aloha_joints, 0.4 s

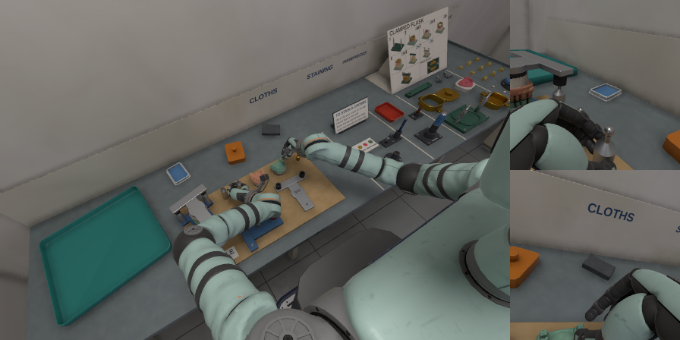R joints 29 20 -33 90 25 -78 106, 550 -115 105, 25 40 -88, 86 -52 0, 5, tips 13 27 104, 13 52 105, 6 37 62. L joints 60 25 -97 82 31 -96 -144, 542 92 74, 73 -34 -59, -42 -91 1, 16, tips 12 -25 104, 20 -53 105, 5 -54 105. Torso joints 395. Base. Camera 63 234 827, 54 -25 -80, -50 -86 -8
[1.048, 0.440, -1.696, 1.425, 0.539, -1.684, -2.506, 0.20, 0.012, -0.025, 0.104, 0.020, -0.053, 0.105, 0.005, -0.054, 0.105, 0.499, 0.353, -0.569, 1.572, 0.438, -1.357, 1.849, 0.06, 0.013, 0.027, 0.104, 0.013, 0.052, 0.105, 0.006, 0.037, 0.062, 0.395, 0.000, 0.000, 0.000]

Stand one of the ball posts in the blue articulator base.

[1.069, 0.667, -1.861, 1.759, 0.297, -1.566, -2.506, 0.02, 0.015, -0.040, 0.099, 0.019, -0.045, 0.102, 0.005, -0.047, 0.102, 0.499, 0.353, -0.569, 1.571, 0.438, -1.356, 1.849, 0.06, 0.012, 0.027, 0.104, 0.013, 0.052, 0.106, 0.006, 0.037, 0.062, 0.395, 0.000, 0.000, 0.000]
